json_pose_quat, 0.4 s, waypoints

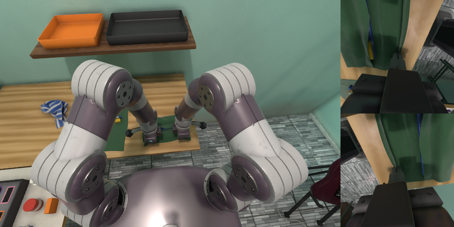R 324 -92 773, 0 0 -100, 100 0 0, 2. L 315 51 773, -1 1 -100, -100 1 1, 2. Base. Head -6 56. Camera 10 -7 1462, 55 -5 -83, -10 -100 0
{"right": {"position": [0.324, -0.092, 0.773], "rotation": [0.000, 0.708, 0.706, 0.002], "gripper": 0.002}, "left": {"position": [0.315, 0.051, 0.773], "rotation": [0.002, 0.705, -0.709, -0.006], "gripper": 0.002}, "base": [0.000, 0.000, 0.000], "head": [-0.099, 0.980]}

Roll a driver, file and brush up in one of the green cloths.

{"right": {"position": [0.330, -0.093, 0.785], "rotation": [0.002, 0.710, 0.704, 0.005], "gripper": 0.000}, "left": {"position": [0.321, 0.051, 0.786], "rotation": [0.001, 0.708, -0.706, -0.005], "gripper": 0.000}, "head": [-0.097, 0.979]}
